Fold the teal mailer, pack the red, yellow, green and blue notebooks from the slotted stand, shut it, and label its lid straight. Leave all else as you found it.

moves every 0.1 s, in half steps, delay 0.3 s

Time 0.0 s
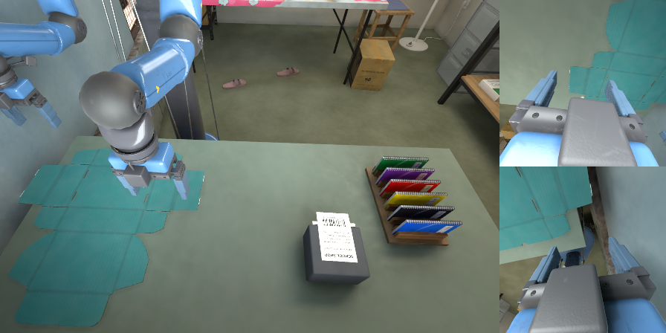C553 R355626375500600500400500507094e360593450 L459615313500600500400500507094e464572391

hold
R500494500 L500494500
R500480500e500482500 L500480500e500482500
R500464500e500464500 L500464500e500464500
R500458500e500456500 L500456500e500456500
R501462502e499458503 L499462503e501460502
R501474502e499470503 L499474503e501472502
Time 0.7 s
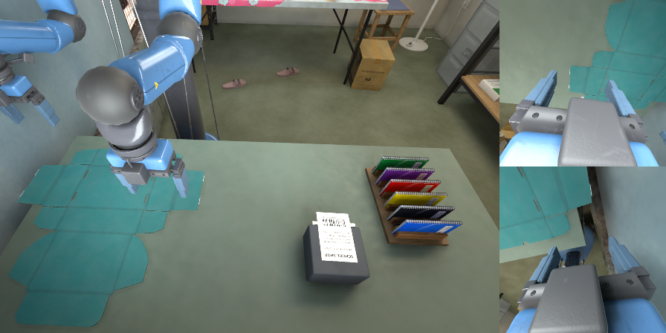C553 R355623374500600500400500507094e360592450 L459612313500600500400500507094e464571391

hold
hold
hold
hold
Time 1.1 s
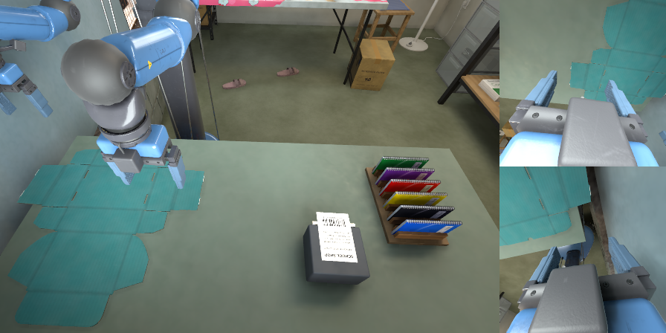C553 R355616375500600500400500507094e360583450 L458605313500600500400500507094e464562391

hold
R525514483488500500500 L494516529497500502500
R551532461478498501500 L487538561495498503500
R574544448469498502500 L483554586494498506500
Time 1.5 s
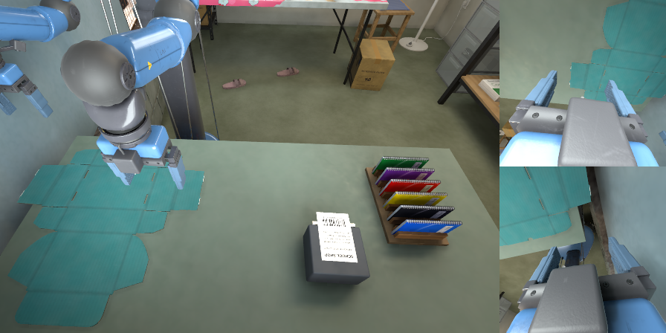C553 R355616374500600500400500507094e360583450 L458605313500600500400500507094e464563391

R587548438463498501500 L483560598492498507500
R590552436461496500500 L482564603492498507500
R591552433459496501500 L479564603492498507500
R592552432459498501500 L478564601492498507500
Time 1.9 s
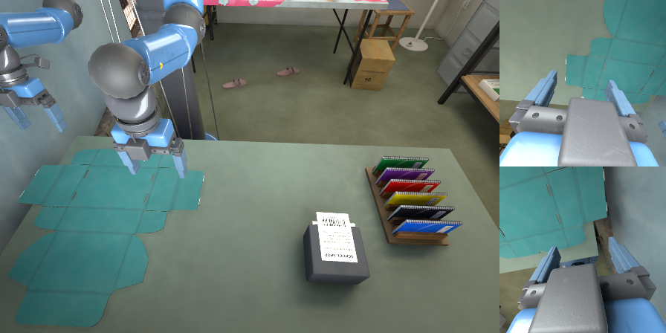C553 R368624365499598482400500507094e360583453 L455614327497600496400497506094e464571404

R592550432459498501500 L480562597492498507500
R588552437462496502500 L485550581494498506500
R581552444466496501500 L488538563496498505500
R551556464477498500500 L494522534
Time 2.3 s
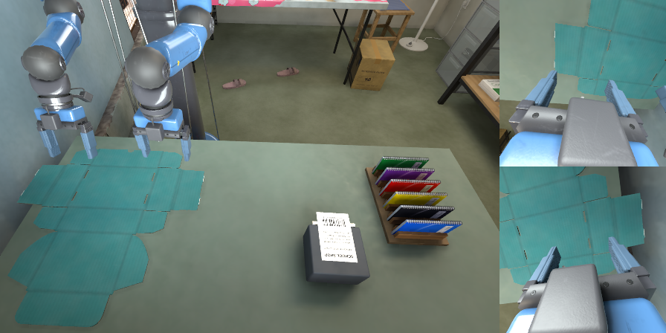C553 R388636350498589454400500505094e361583453 L451628350492599489400493505094e466581431

R523560484
R507550496
R502536499
R500518500
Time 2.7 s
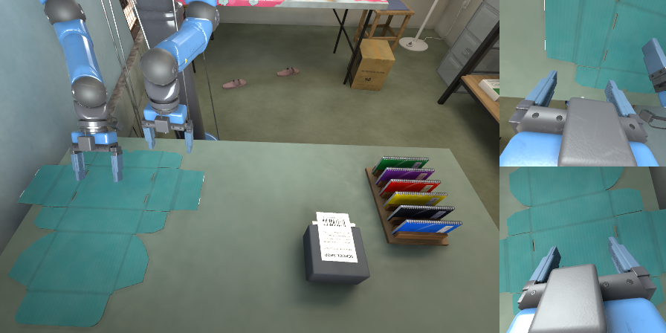C553 R401648340498577436400500503094e366582446 L449635361490599486401490504094e468583448

hold
R499508503500500500500
hold
hold
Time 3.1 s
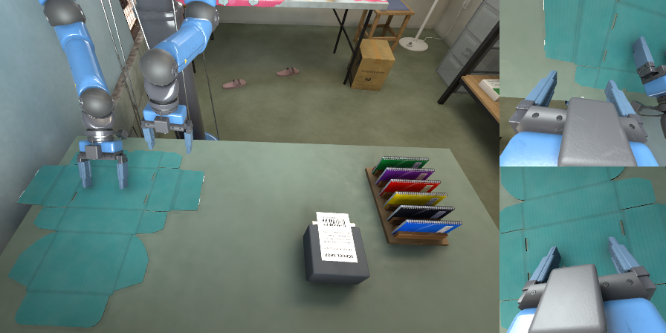C553 R402654340498577436400500503094e367582444 L449635361490599487401490504094e468583448

hold
hold
R504510514
R510512529
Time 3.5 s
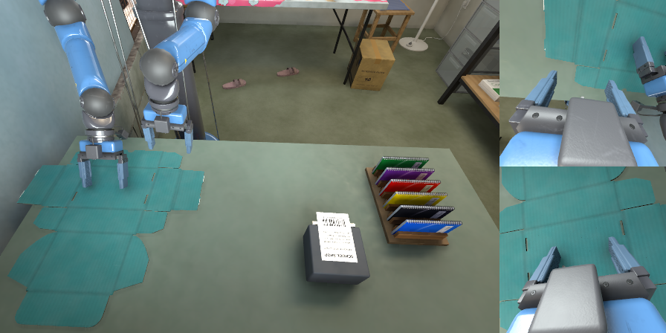C553 R402654340498576435400500503094e367582444 L449635361490599487401490504094e468583448

R515514542503498501500
R517514548
R515514554504498500500
R516514555
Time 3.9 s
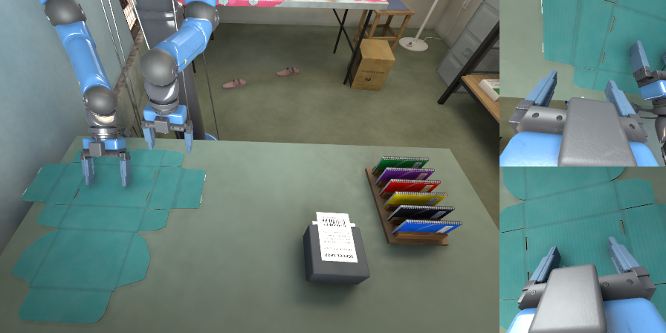C553 R404654343498575434400500503094e367582446 L449635361490599487401490504094e468583448

R517514553504498500500
R516514551
R517514553
R515514549504498500500
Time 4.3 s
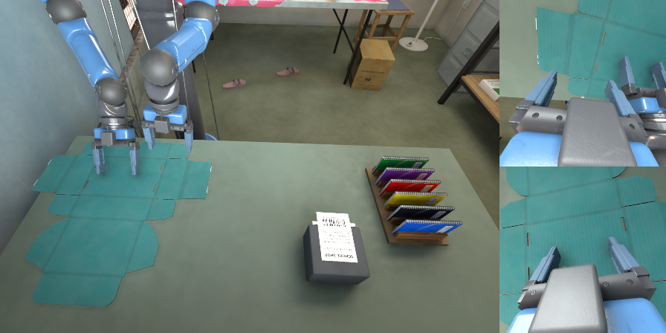C553 R408654353499575434400500501094e364583452 L449635361490599487401490504094e468583448

R507514533
hold
hold
hold
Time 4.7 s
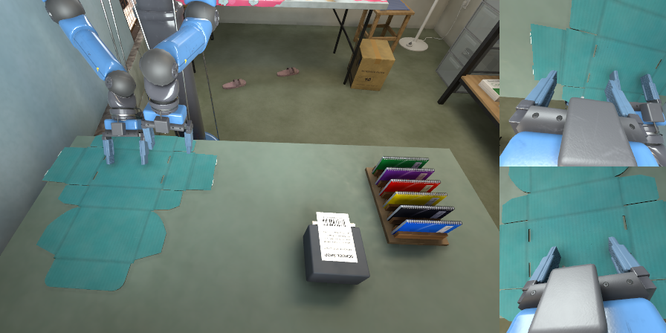C553 R411654362500575434400500500094e361583456 L449635361490599487401490504094e468583448

R497514506
R498508508505498501460
R496488514506494503460
R496468521507486508460 L495502499
R496466537512470516500 L471512494503500498500
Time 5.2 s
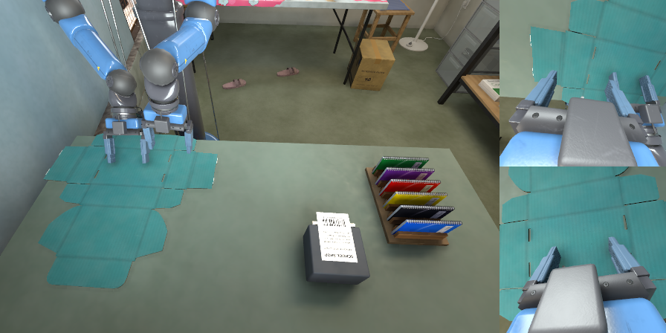C553 R412654362500575434400500499094e360583457 L449635361490599487401490504094e468583448

R493480555520456523500 L447526489508500493500
R495490554523450524460 L427536482510502489500
R496498544525450523460 L416544479512502488500
R497502539525450523460 L422548481513500490500
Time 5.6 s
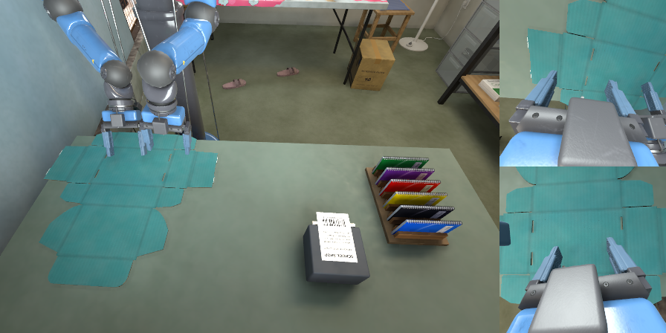C553 R411649368503579439401493486080e357583461 L446637361490599488401491504094e467583446

R498504536525448523460 L441550486510500494500
R499504538524446521460 L470548492505500497500
R500504539524446518460 L493544500
R497508543523446516500 L501536502
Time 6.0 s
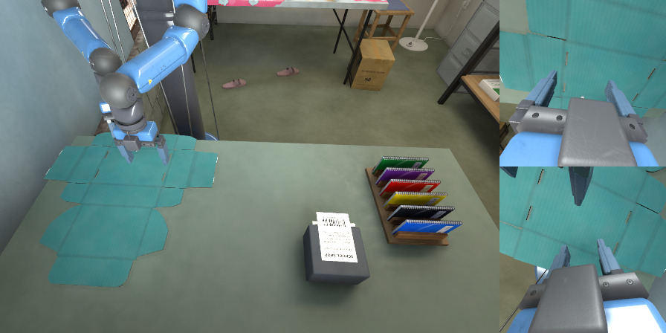C553 R410648378508590457416483448054e354583464 L429646357499600497400499504094e461581432

R496510544522444515500 L501528502
R492514546523446516500 L503518501
R489518545523448516500
R491518540519456512500 L503518501
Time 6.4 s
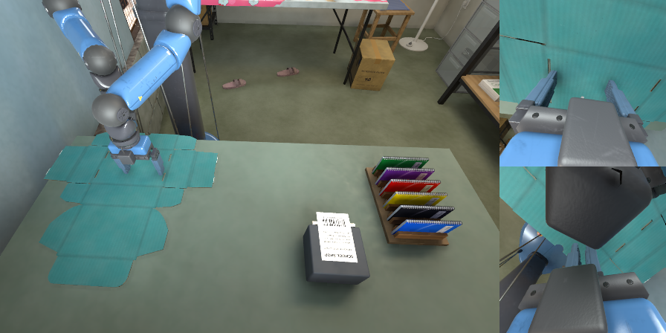C553 R410649387508597478447486416010e356583463 L425656356500600499400500504094e458580427

R492512530514468508500
R496506516508482507500
R499502503
hold
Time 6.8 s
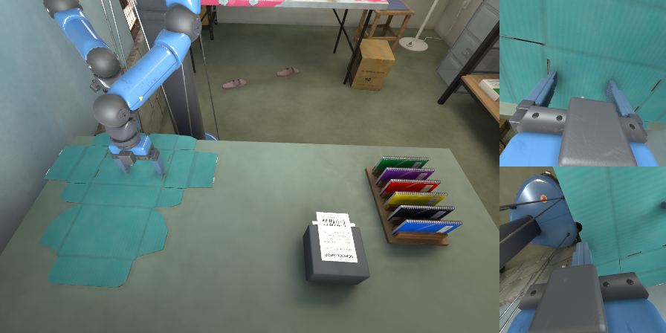C553 R408652398502600496484496401000e357583461 L425656355500600499400500504094e458580426

hold
hold
hold
R500500496
R500500493
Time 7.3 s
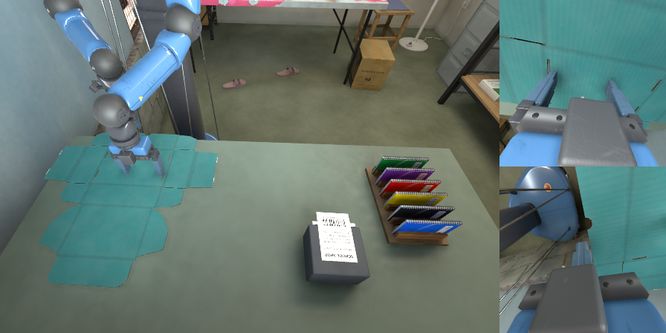C553 R407653400500600500492500400000e357583461 L425656355500600499400500504094e457580426

hold
hold
R498504497
R498516497 L503522501
R498526497 L503526501
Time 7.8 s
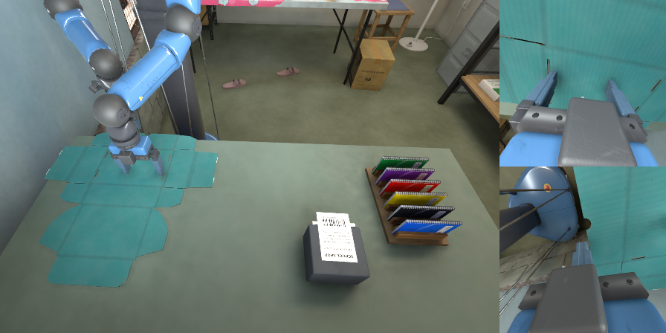C553 R407653400500600500492500400000e357583461 L425656355500600499400500504094e457580426

R499520494
R500506488
R500500484
R500500484502500499500
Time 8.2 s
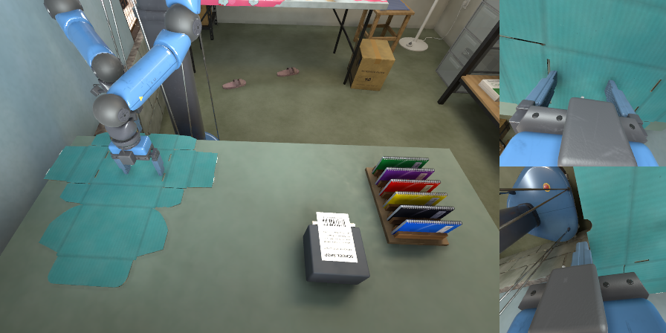C553 R407656400500600500492500400000e357583460 L425656355500600499400500504094e457580426

R499498487500500496500
R500496488497500490500
R502492487490498478500
R501488486482494469500
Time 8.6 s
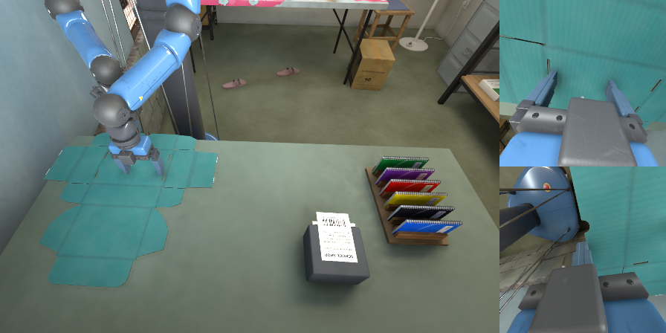C553 R407657399500600501493501400000e358583459 L425656355500600499400500504094e457580426

R501482486472488468500
R501478486465484472500
R501474481462488483500
R500468477461496493500
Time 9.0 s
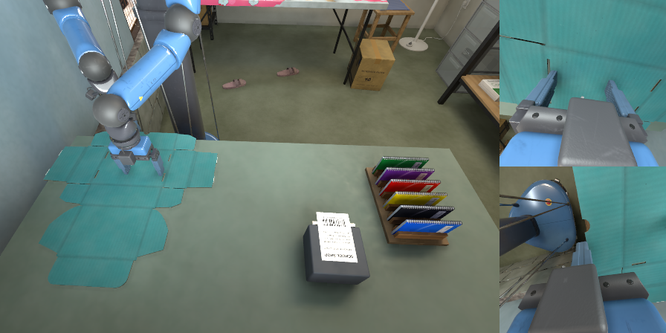C553 R407655398518598492496493400000e354582466 L425656355500600499400500504094e457580426

R501468467462500499500
R500472461471506498500 L502526503
R503474454490524492500
R502480448512542484500
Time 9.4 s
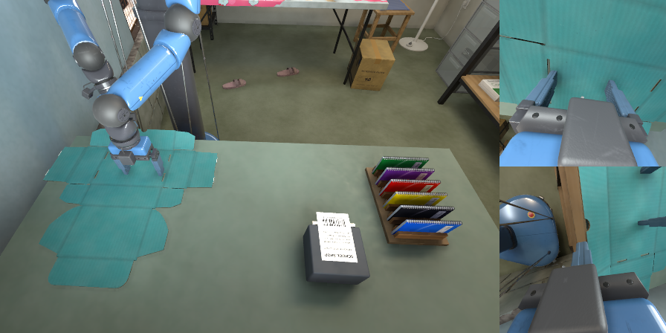C553 R406650396529590468501466406000e346580478 L425656355500600499400500503094e457580426

R501484446532558479500
R498492445544570477500
R499496443544574477500
R496506442541574479500
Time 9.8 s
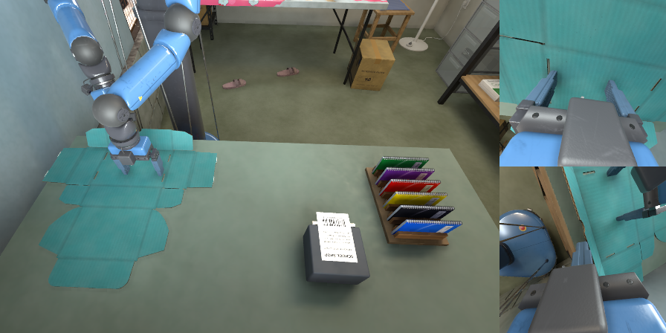C553 R406644389528588461477467408000e346579478 L425656355500600498400500503094e457579426

R496516445536568482500
R495524447531558486500
R494530455525546492500
R495534464519536493500
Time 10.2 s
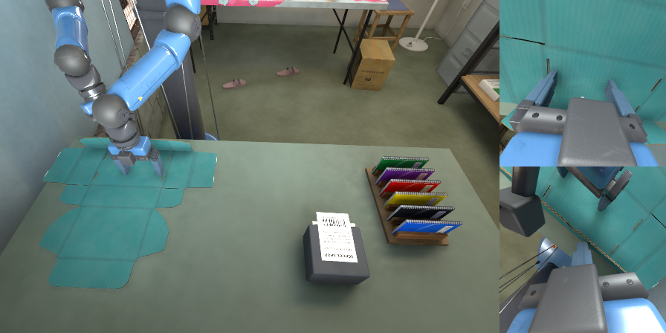C553 R406644378527593476429502430000e356583465 L425656355500600499400500503094e457580426

R494536474514526496500
R494538478509518499500
R492536482505510501500
hold
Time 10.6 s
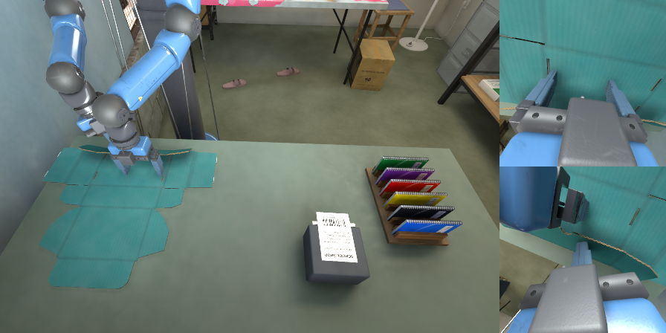C553 R407648371528595484412519457000e361583454 L425656355500600498400500503094e457579426

hold
hold
hold
hold
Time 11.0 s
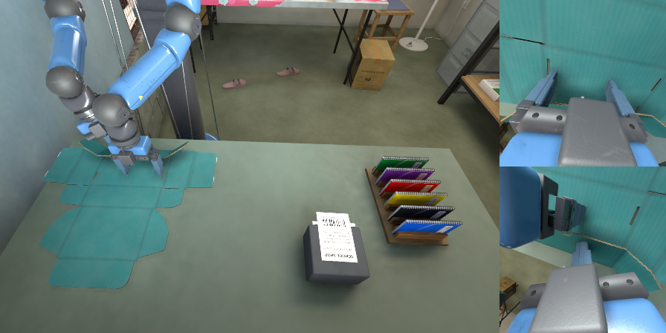C553 R407650370529594485410521461000e362583452 L425656355500600498400500503094e457579426

hold
hold
hold
hold
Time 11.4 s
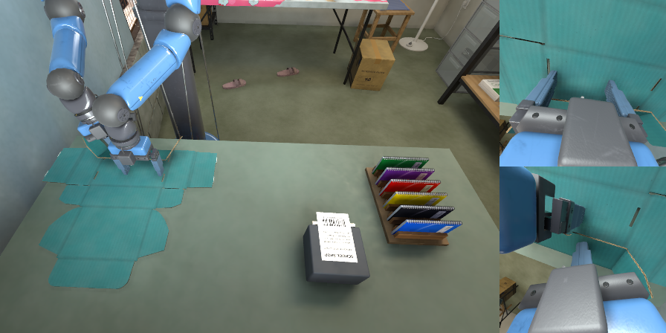C553 R407651369529595485410521461000e362583451 L425656355500600498400500503094e457580426

hold
hold
hold
R491496501516512504500
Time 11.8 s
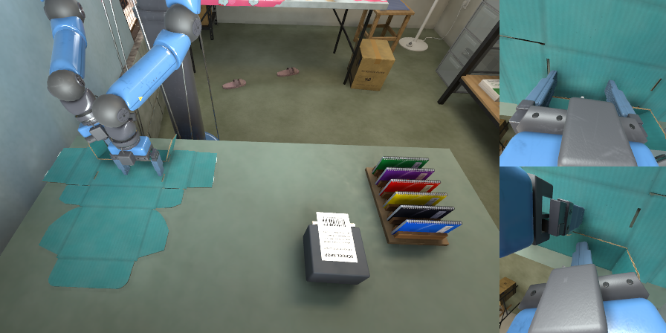C553 R407652369529595485410521462000e362583451 L425656355500600499400500503094e457580426

R490478511531522505500
R491464528531534505500
R496458549524544509500
R501470569515538514500
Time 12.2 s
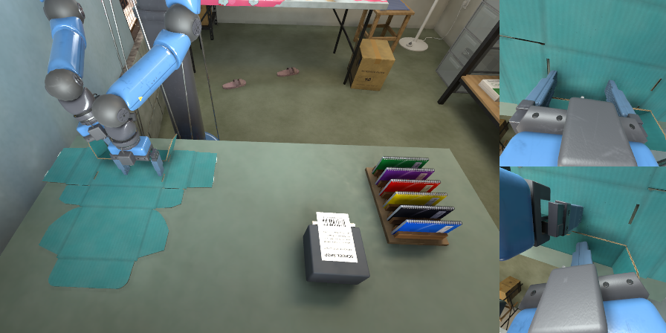C553 R406650370527596491408523468000e363583450 L425656355500600499400500503094e457580426

R495490575508528518500
R457518557498516520500
R419540531489506520500
R397550514485502518500
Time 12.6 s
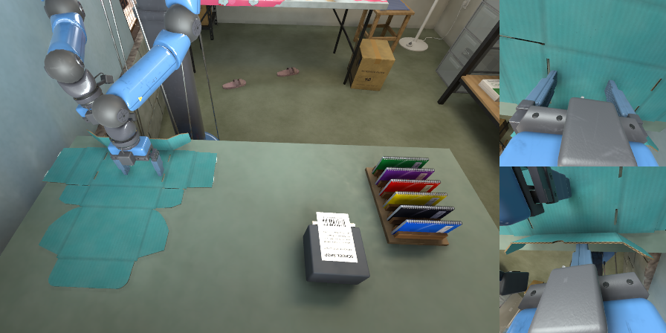C553 R405642382518598499402518498000e362583453 L425656355500600499400500503094e457580426

R396548500484500516500
R416532475483500510500
R443514445481500504500
R474500427489498490500
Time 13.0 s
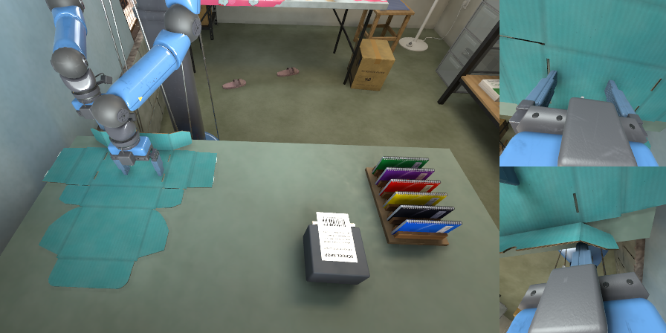C553 R387651389504599489400504502000e356582467 L425656355500600499400500503094e457580426

R499494422499496478500
R521490430510496473500
R542490441519496477500
R559490459525498488500
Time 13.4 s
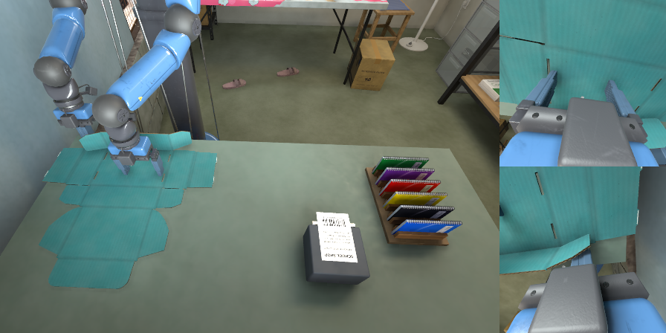C553 R377653378507598480400507501000e358582468 L425656355500600499400500503094e457580426

R570492478526500497500
R568496497516500500500
R559500514506500499500
R545504529
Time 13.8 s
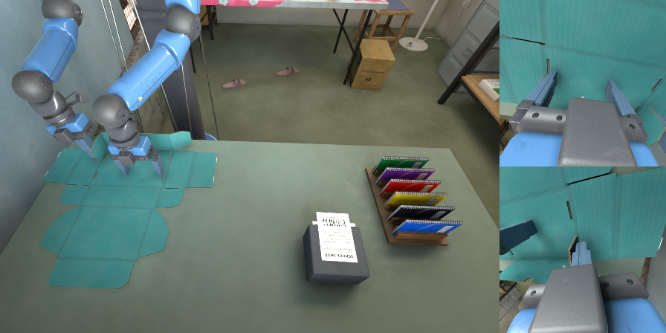C553 R388651368520598495402520501000e361583450 L425656355500600499400500503094e457580426

R532506530
R517504518
hold
hold
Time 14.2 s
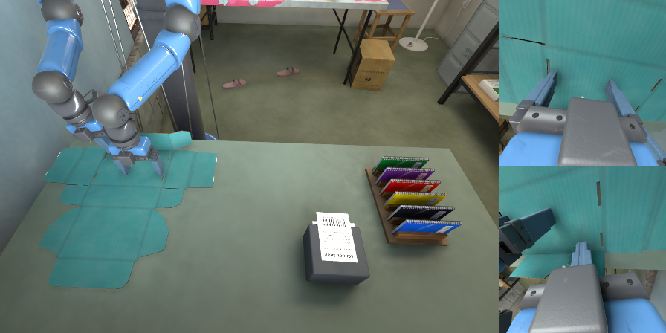C553 R399650372520598500402520502000e363582446 L425656355500600499400500503094e457580426

hold
hold
hold
R499504498
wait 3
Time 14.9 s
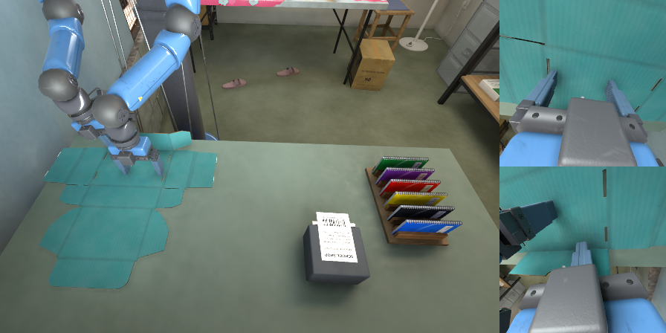C553 R401651374521598499402521502000e363583448 L425656355500600499400500503094e457580426

R482500478
R463498461500500500500
R448500463497500499500
R437504475496500500500
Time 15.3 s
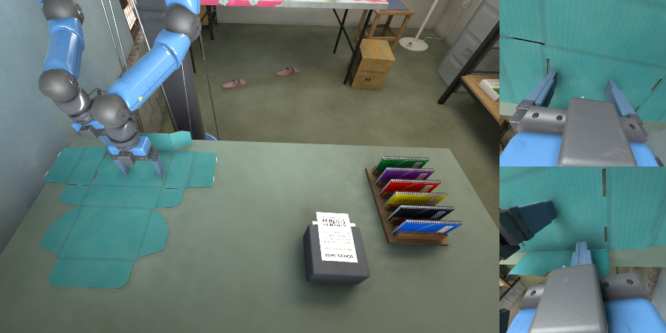C553 R400651373521598500402521502000e363583448 L425656355500600499400500503094e457580426

R426506488486500504500
R423506487478500506500
R435506448489500513500
R450504402507502519500
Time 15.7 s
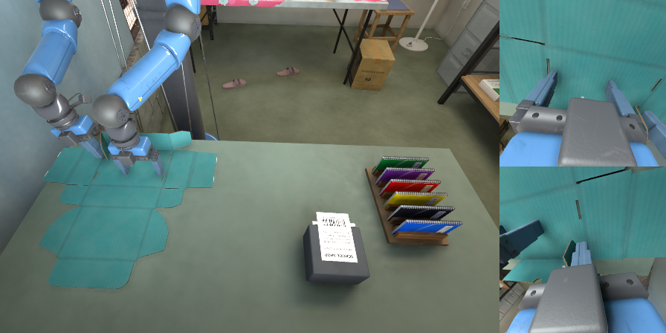C553 R388651367521598496402521502000e362582446 L425656355500600499400500503094e457580426

R456500377515502521500
R461502382514502520500
R469512411511500515500
R478524443509500511500
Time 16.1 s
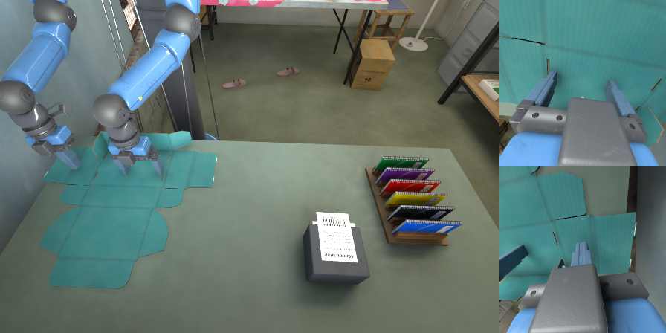C553 R374652353511599492401511501000e362581440 L425656355500600499400500503094e457580426

R491526473
R502522492
R508514498
R510504497
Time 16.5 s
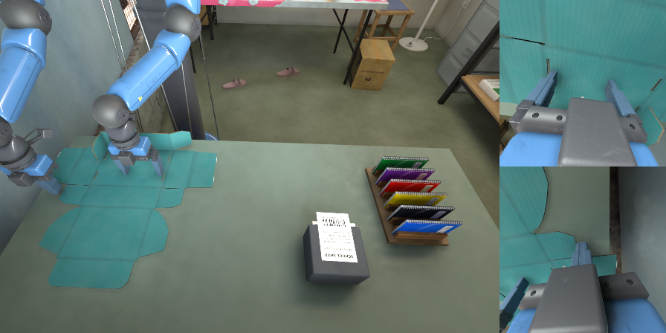C553 R368655336500600500400500502000e363571412 L425656355500600499400500503094e457580426

R511504498
R510502497
R510502497
R510498497
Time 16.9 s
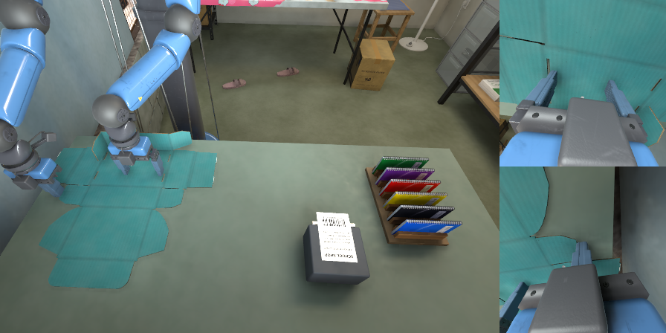C553 R369657336500600500400500502000e364570410 L425656355500600499400500503094e457580426

R510494497
R510488497
R512482497
R515476498
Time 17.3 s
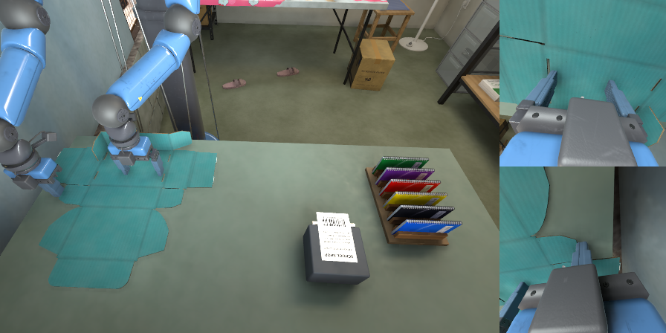C553 R369656336499600500400499502000e364570410 L425656355500600499400500503094e457580426

R519472496
R524472498
R530470496
R537472497
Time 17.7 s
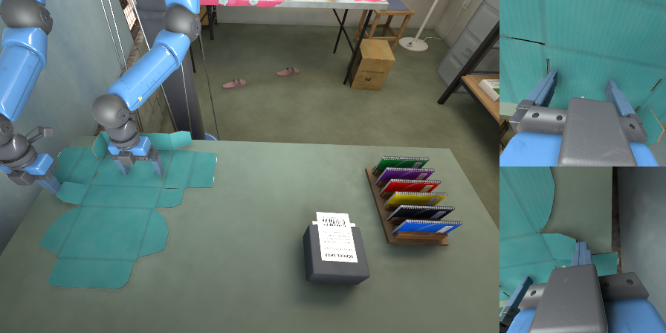C553 R370651336499600500400499502000e364571412 L425656355500600499400500503094e457580426

R549480497
R558490496
R560498495501500497500
R557504495500500496500
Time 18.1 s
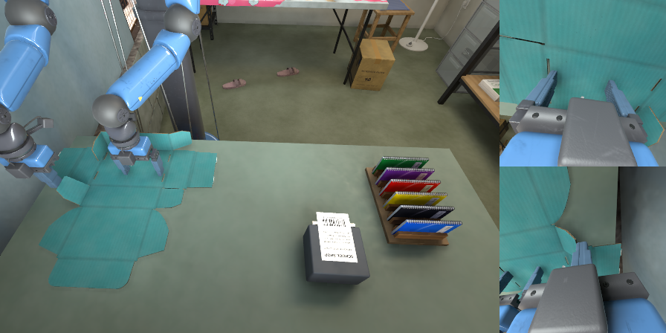C553 R376643336499600500400499502000e366572413 L425656355500600499400500503094e457580426

R554512497499500491500
R551518496500500488500
R544526495500500488500
R539534496500500488500
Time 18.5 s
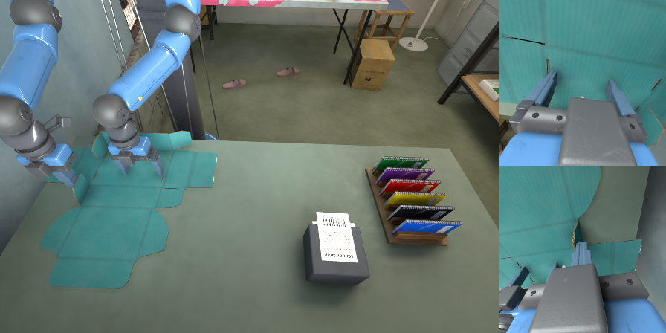C553 R389643336502600500400502502000e370571412 L425656355500600499400500503094e457580426

R530538496501500490500
R520536495499500491500
R512528497
R507520496501500497500
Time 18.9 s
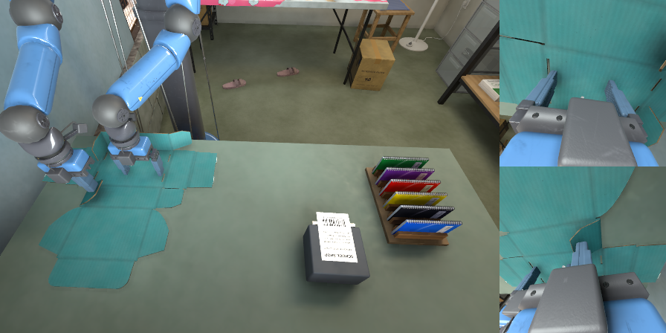C553 R398649336510599500401510503000e372569410 L425656355500600499400500503094e457580426

hold
hold
hold
R499504498500500500540
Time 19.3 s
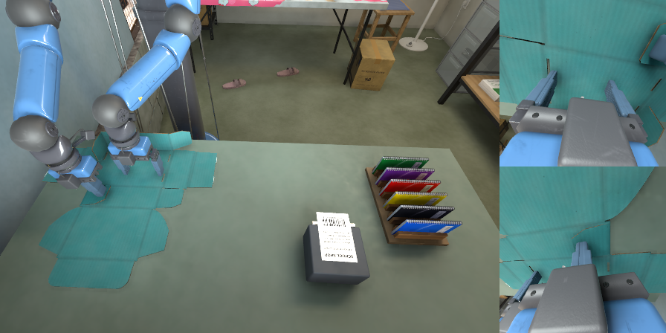C553 R401654335514599500401514503000e374567407 L425656355500600499400500503094e457580426

R499504498500500500540
R499504498500500500540
R499504498500500500540
R501504497502500499534
